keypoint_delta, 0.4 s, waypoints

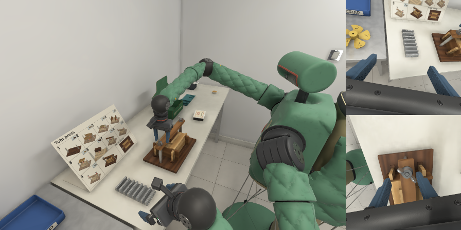R -59 569 732, 0 100 0, -94 0 35, 54. L -54 521 348, -52 67 54, 67 -8 74, 110. Base. Camera 753, 0 50 87, 100 0 0

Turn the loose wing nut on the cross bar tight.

R488501496481499508517499494 L500500498500501501500501501 B500499500
